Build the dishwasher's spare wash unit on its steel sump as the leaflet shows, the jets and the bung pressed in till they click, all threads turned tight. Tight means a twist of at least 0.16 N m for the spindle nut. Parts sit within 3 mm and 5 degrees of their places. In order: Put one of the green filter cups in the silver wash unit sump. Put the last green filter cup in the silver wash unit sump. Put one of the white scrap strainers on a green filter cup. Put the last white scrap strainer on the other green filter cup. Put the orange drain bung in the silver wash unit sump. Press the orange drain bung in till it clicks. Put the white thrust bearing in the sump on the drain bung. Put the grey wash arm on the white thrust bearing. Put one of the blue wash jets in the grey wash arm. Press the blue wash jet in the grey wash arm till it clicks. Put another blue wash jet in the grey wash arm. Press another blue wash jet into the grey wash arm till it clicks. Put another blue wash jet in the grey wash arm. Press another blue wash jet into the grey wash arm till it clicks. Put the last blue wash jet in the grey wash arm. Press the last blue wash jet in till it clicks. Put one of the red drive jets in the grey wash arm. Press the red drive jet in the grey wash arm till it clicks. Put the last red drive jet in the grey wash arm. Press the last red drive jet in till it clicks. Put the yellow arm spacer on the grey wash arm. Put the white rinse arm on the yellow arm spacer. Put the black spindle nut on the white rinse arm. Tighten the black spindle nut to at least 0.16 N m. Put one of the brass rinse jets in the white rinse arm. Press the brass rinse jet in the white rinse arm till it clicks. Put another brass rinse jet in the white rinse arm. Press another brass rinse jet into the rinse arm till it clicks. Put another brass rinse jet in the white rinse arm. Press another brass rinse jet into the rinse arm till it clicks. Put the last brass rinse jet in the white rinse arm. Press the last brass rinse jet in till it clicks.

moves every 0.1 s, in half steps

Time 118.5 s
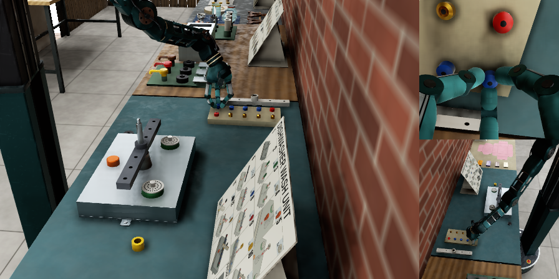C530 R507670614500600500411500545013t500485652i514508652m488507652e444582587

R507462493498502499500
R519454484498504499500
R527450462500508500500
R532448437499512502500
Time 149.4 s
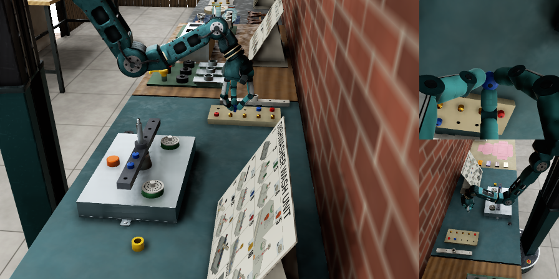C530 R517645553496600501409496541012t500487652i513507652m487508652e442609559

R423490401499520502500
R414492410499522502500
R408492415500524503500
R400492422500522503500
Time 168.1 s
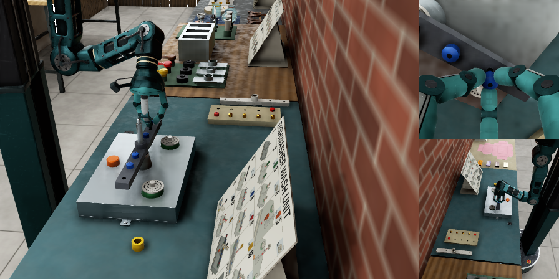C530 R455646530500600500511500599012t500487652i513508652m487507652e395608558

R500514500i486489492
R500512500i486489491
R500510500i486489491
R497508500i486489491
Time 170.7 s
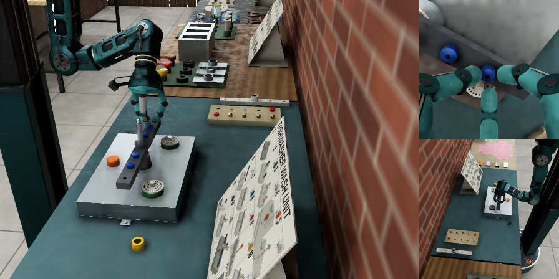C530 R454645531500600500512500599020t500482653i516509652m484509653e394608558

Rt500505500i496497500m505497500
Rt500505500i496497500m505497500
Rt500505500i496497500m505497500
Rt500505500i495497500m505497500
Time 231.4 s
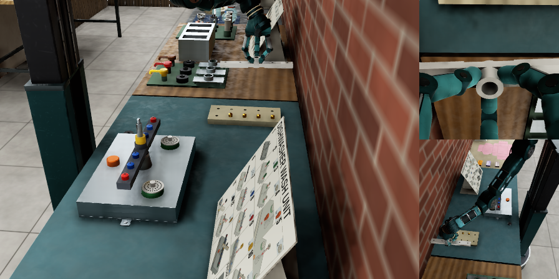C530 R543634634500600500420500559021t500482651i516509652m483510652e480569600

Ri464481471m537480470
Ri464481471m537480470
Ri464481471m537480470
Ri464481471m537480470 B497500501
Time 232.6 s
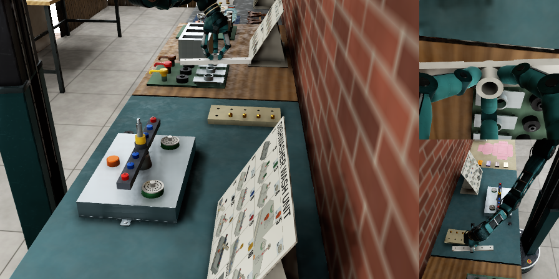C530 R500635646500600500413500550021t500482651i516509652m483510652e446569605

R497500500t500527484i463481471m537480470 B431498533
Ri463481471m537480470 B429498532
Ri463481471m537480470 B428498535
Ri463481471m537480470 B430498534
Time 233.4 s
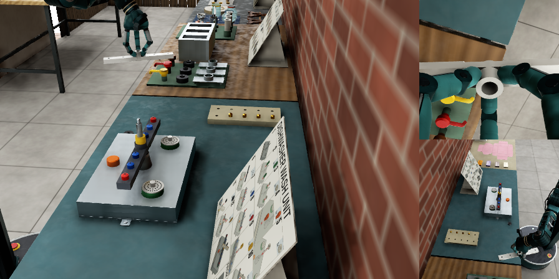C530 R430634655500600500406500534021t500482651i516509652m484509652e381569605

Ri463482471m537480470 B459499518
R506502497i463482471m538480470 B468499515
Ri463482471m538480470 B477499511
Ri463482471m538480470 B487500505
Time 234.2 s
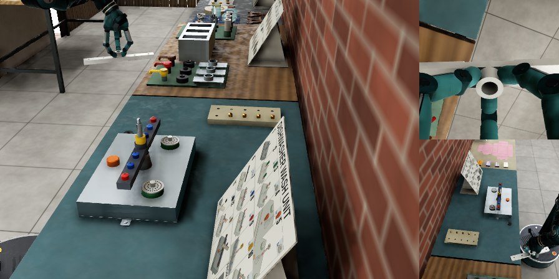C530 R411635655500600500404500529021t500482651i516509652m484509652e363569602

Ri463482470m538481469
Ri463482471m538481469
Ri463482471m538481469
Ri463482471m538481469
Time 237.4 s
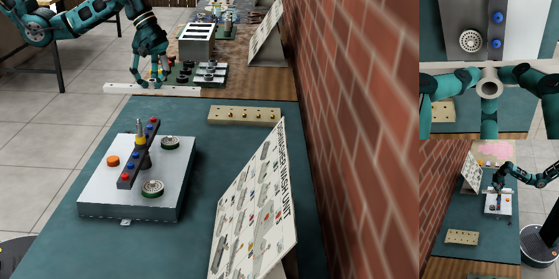C530 R458615525497600504418495557021t500482651i516509652m484509652e385581541

R470502387495504497500i462483471m538481469
R471508404495504497500i462483471m538481469
R474516423495504497500i462483470m538481468
R480522451i462483470m538481468
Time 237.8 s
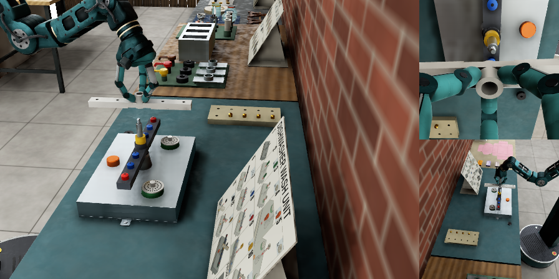C530 R452617506500600501420499560021t500482651i516509652m484509652e380583533

R485524473497502500500t500526485i462483471m538481469
R494516490i462483471m538481469
Ri462483470m538481468
Ri462483470m538481468
Ri462483470m538481468
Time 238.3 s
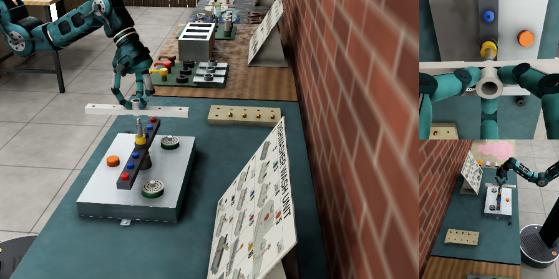C530 R451619504500600500420500560021t500482651i516509652m484509652e378584532

R500504500i462483470m538481468
R500514503500502500500i462483470m538481468
R501526504i462483470m538481468
R501532504500502500500i462483470m538481468
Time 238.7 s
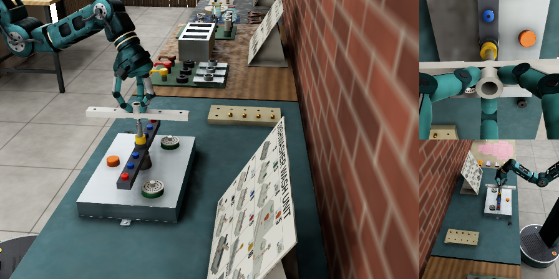C530 R451623504500600500421500561021t500482651i516509652m484509652e377585533

R500530503i462483470m538481468
R501522502i462483470m538481468
R500516500i462483470m539481468
R500512500i462483470m539481468
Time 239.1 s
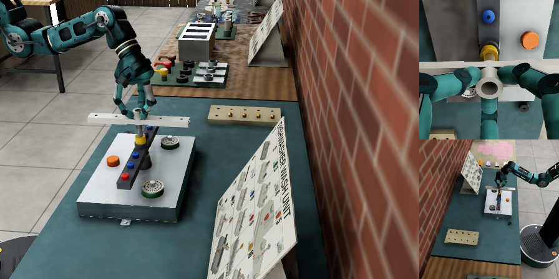C530 R451627504500600500421500561021t500482651i516509652m484509652e376586533

R500512500i462483471m538481469
Ri462483470m538481469
Ri462483470m539481468
Ri462483470m539481468
Ri462483470m539481468
R498504501i462483470m538481469
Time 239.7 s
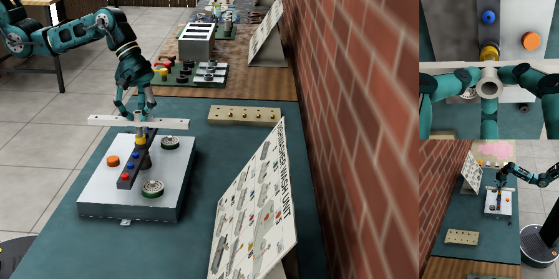C530 R451628504500600500421500561021t500482651i516509652m484509652e376586533

R498514501i462483470m538481469
R500524500i462483470m539481468
R500532500i462483470m539481468
R500534500i462483470m539481468
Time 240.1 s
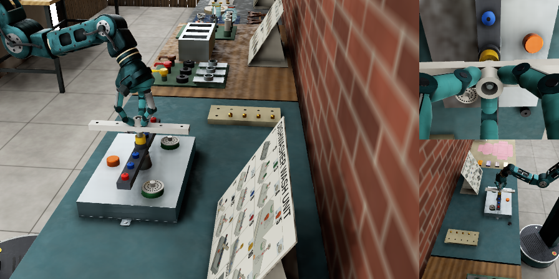C530 R451633504500600500421500561021t500482651i516509652m484509652e375586533

R500528500i462483470m538481469
R500520500i462483470m538481469
R500512500i462483470m539481468
Ri462483470m539481468
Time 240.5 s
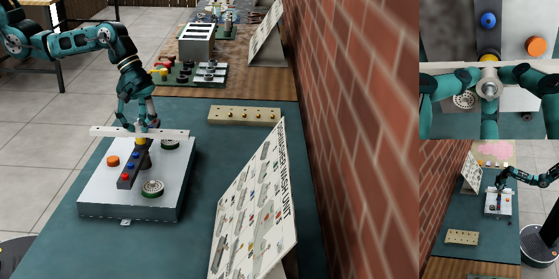C530 R451637504500600500421500561021t500482651i516509652m484509652e374587533

Ri462483470m538481468
Ri462483470m538481469
Rt500520490i470486480m531485479
Rt500507497i488495495m512494495
Rt500499500i500500501m500500501
Rt500499500i501500500m499500500
Rt500499499i501501499m499501499
Rt500499499i501501499m499501499
Rt500495500i505503500m495503500
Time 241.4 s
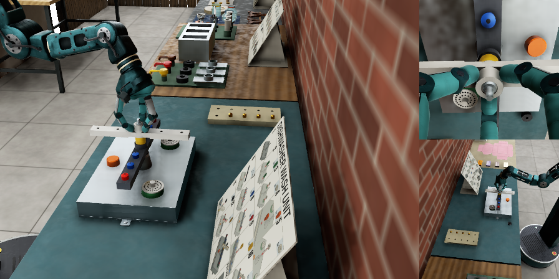C530 R451637504500600500421500561027t500479651i519511652m481511652e374587533

Rt500488501i510506500m490506500
Rt500490501
Ri505503500m495503500
hold
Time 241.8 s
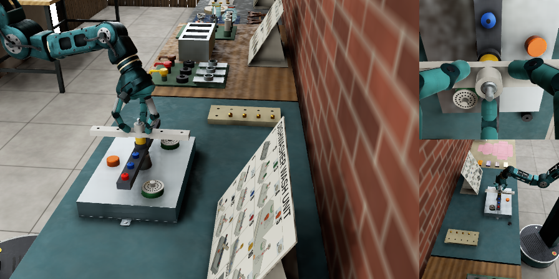C530 R451637504500600500421500561046t500468652i527516652m473516652e374587534

hold
R500498500
R500484500
R500468503
R501454510
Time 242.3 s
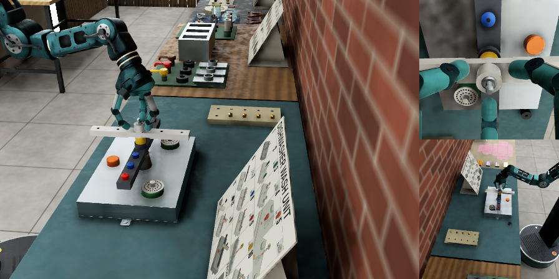C530 R451633504500600500421500561048t500468652i528516652m472516652e375586533

R502450521
R501458544501500502500
R497476568
R489496593501500504500
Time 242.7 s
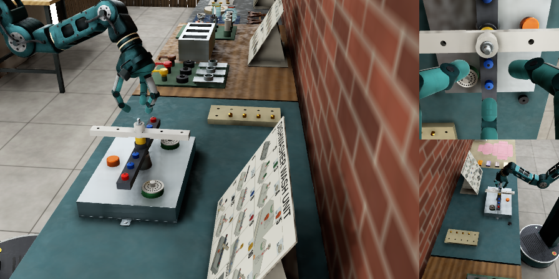C530 R451624513500600501421500561048t500468652i528516652m472516652e376586537

R485510609
R482524615503500503500
R476538614
R471550608501502502500
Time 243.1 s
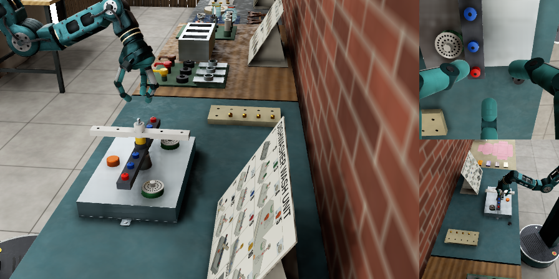C530 R448628536498600501421497561048t500468652i528516652m472516652e372589546

R467558604
R464568596500500500500
R460578589499500498500
R458586577497498497500
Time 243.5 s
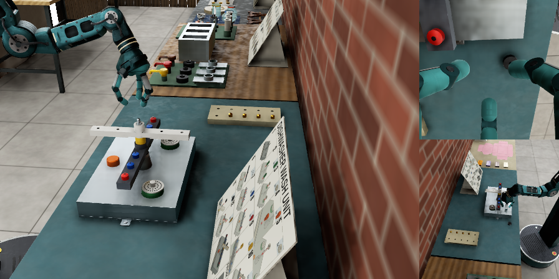C530 R441640555498600501421498562048t500468652i528516652m472516652e364592553

R459586563
R463580547500496497500
R469568531
R476552521502498499500
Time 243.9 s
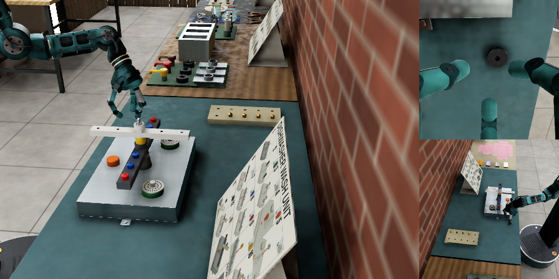C530 R433658567500600499420500560048t500468652i528516652m472516652e357594555

R485536513
R492518506
hold
R500502500
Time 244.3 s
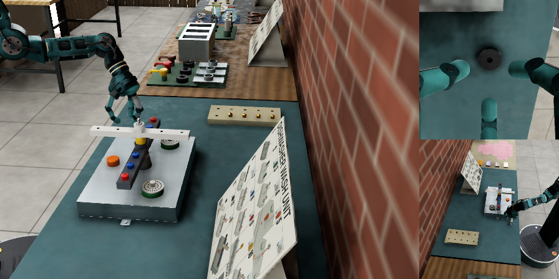C530 R430663569500600500420500560048t500468652i528516652m472516652e356594555

hold
R500506500
R497520497
R498540494
R499554496
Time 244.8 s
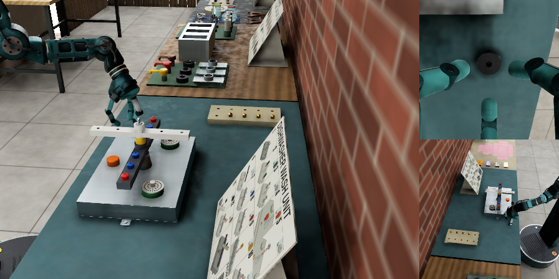C530 R430667569500600500420500560048t500468652i528516652m472516652e356594555

R502558499
R500548500
R500534500
R498516501
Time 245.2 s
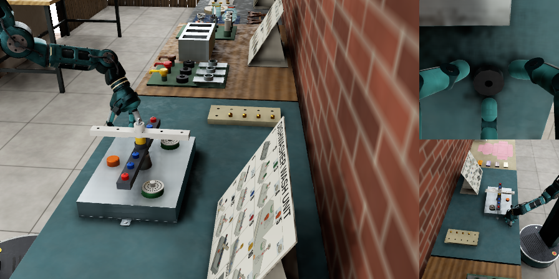C530 R430676568500600500420500560048t500468652i528516652m472516652e360593556

hold
R499502498500498500500
hold
hold
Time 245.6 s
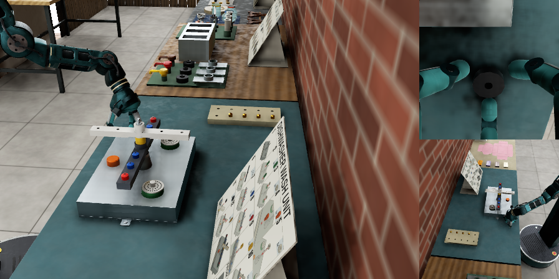C530 R430677568500600500419500559048t500468652i528516652m472516652e360593556

Rt500503500i498499500m502499500
Rt500505500i496498500m504498500
Rm504498500
Rt500505500i496498500m504498500
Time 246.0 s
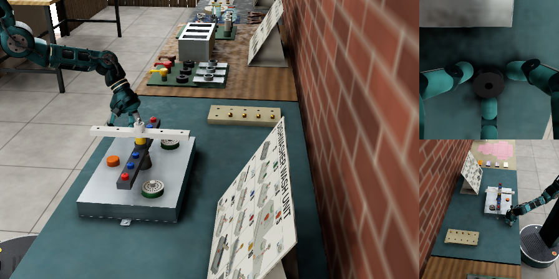C530 R430677568500600500419500559040t500472652i524514652m475514652e360593556

Rt500505500i497498500m504498500
Rt500505500i497498500m504498500
Rt500505500i497498500m504498500
Rt500505500i496498500m504498500
Rt500499500m501500500
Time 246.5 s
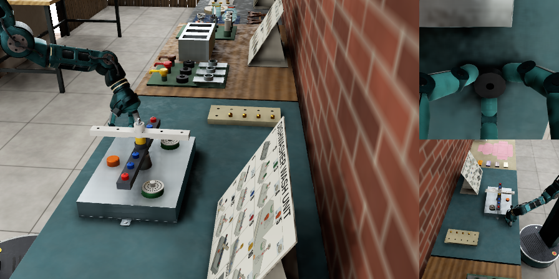C530 R430677568500600500419500559030t500479653i521512652m479512653e360593556

Rt500503499i497498499m504498498
Rt500509496i490494495m512493494
Rt500516493i483490491m519489490
R501500502t500517492i481489489m521488489
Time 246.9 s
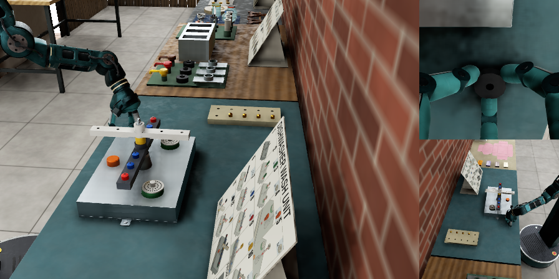C530 R430677568500600500419500559027t500480652i519511652m480511652e360593556

R503484500
R506466500t500515493
R512446495499502498500i483490491
R521430488497504500500
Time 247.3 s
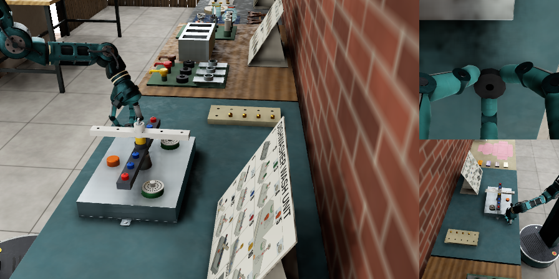C530 R431670568500600500420500560026t500480652i519511651m480511652e358594556

R529414475500504503500
R537404463
R540404448504500505500
R539406435504500505500
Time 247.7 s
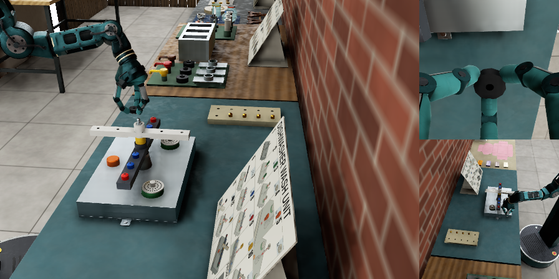C530 R439648559498600501421498561026t500480652i519511651m480511652e361593554

R538414424504498505500
R537420414503496503500
R533428406503494503500
R531434403501494502500
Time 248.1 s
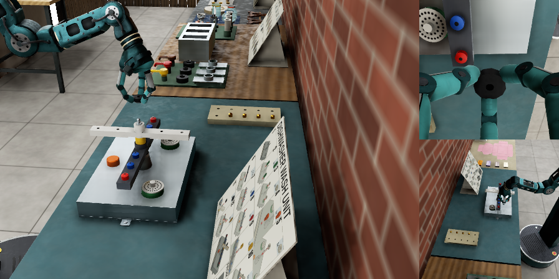C530 R446632541496600504419495558026t500480652i519511651m480511652e370590548

R526444397499494498500
R522450393497494497500
R516458389497492497500
R512468393496494495500
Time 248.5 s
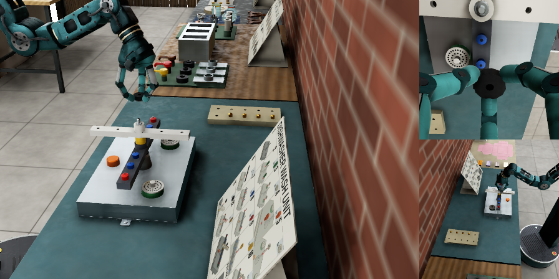C530 R450622521497600503416496555026t500480652i519511651m480511652e376586539

R506488408496496495500
R503506426497496497500
R500520453
R499526477497498497500
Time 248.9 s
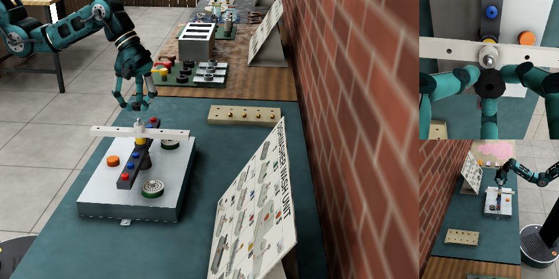C530 R451623505499600501415499552026t500480652i519511651m480511652e377585532

R499520493
hold
hold
hold
R500510500500494500500m520487489
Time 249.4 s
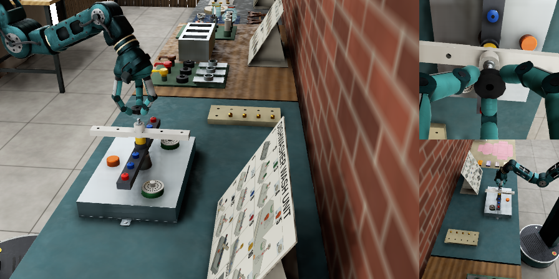C530 R451624504501600500415500552026t500480652i519511651m480511652e375586532

R502516499500490500500m520487489
R500518497500492500500m520487489
R500516500500496500500m520487489
R498518501i483491491m520487489
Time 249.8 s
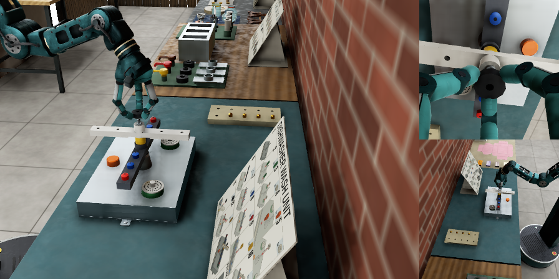C530 R451627504500600500412500548026t500480652i519511651m480511652e375586532

R500516500i483491491m520487489
Ri483491491m520487489
Ri483491491m520487489
Ri483491491m520487489
Ri483491491m520487489
Rm520487489
R498504501m520487489
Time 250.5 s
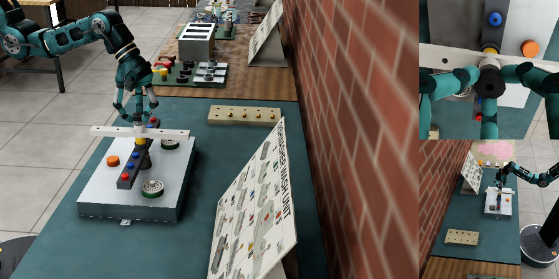C530 R451629504500600500412500547026t500480652i519511651m480511652e374586532

R500506500m520487489
R500508500m520487489
R500506500500508500500m520486489
R498504501500548500500m520486489
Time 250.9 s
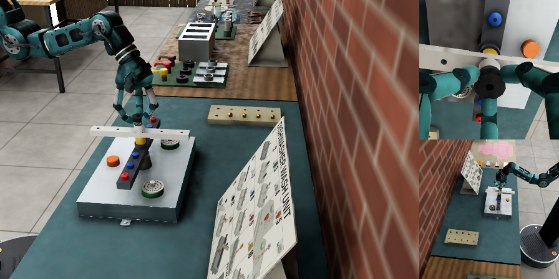C530 R451630504500600500413500549026t500480652i519511651m480511652e374586532

R497502500500592503500m520486489
R497502500500616503500m519486489
R497502500498622501500i483491491m520486488
R498502501499622498500i483491491m520486488
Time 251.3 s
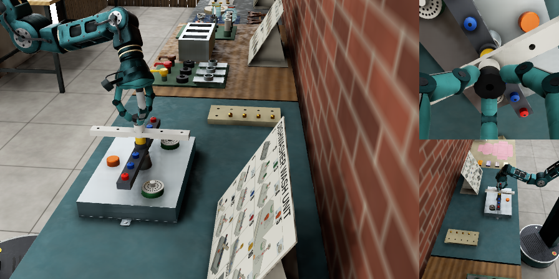C530 R451630504500600501459499591026t500480652i519511651m480511652e382582535

R498502501499614498500i483491492m520486489
R497500500498574501500i482491492m519486489
Ri482491492m519486489
Rt499515493i482491491m519486489
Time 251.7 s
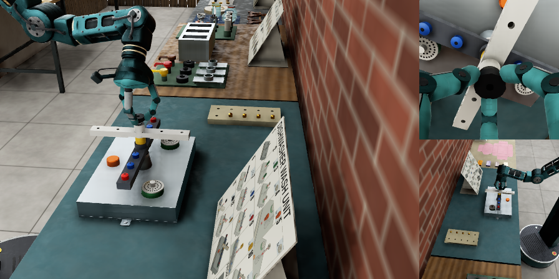C530 R451630504500600500523500597026t500480652i519511652m480511652e390576534

R500502500500500500500t499515493i482491491m519486489
Rt499515493i482491491m519486489
Rt499515493i482491491m520486489
Rt500512495i486493493m515489492
Rt500504498i495498498m505496498
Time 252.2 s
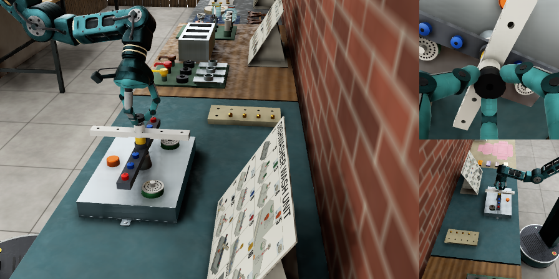C530 R451630504500600500523500597028t500479652i519511652m480512652e390575534

Rt500499500i501500500m499500500
Rt500499500
Rt500498500i501501500m499501500
Rt500498500i502501500m498501500
Rt500494500i505503500m495503500
Rt500493500i506503500m495503500
Ri504502500m497502500
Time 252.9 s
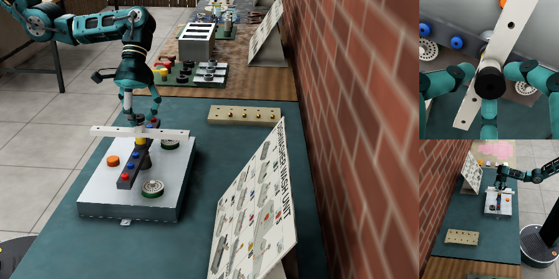C530 R451630504500600500523500597040t500473652i524514652m475515653e390575534

hold
R500500503t500499500
R497498515
R493496529
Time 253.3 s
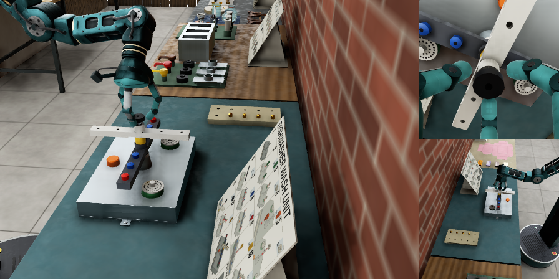C530 R451630505500600500523500597044t500470652i526515652m474515653e390576535

R487498534
R483502533
R489504536
R501502538t500505499
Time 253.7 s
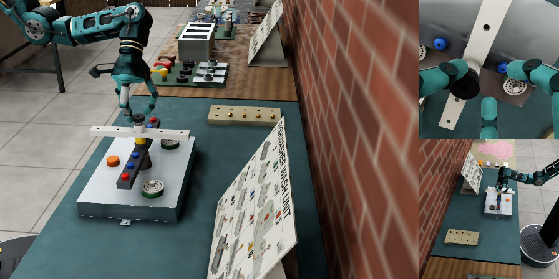C530 R448629511500600499523501597047t500466653i526515652m474515653e387579538

R516502534t500506499
R529502528t500507499
R537502516
R544502502t500502499
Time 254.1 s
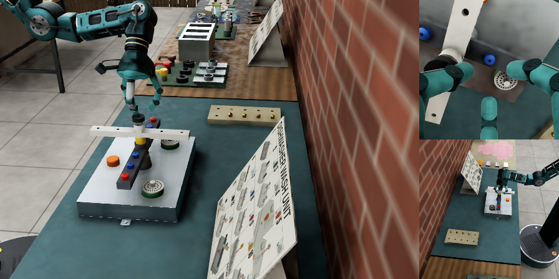C530 R450629517500600499524501597042t500473652i526515652m474515653e391576540

R537504487
R527502477t500497500
R515502469
R503500466t500495502
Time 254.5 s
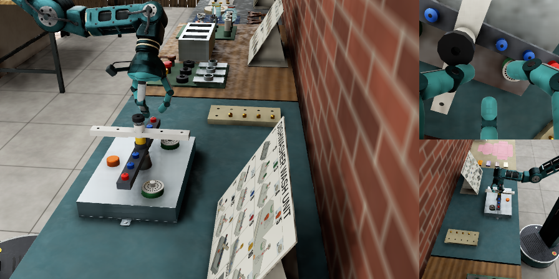C530 R458629514500600500523500597041t500474651i526515652m474515653e397570538

R489502465t500494502
R476504468t500492502
R464506476t500491502
R454504489t500492502
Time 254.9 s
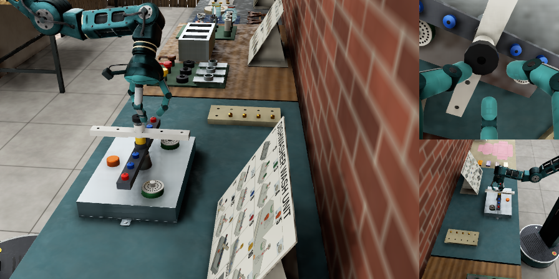C530 R457629508501600499523500597043t500471652i526515652m474515653e394572536

R455502506
R464502520
R478502529500500500500t500503500
R490504535t500505499
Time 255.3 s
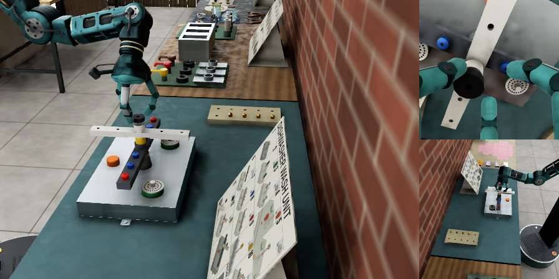C530 R448629510500600500523500597047t500465654i526515652m474515653e387578537

R504504533t500506499
R517504533t500507498
R529502525t500507498
R540500516t500506498
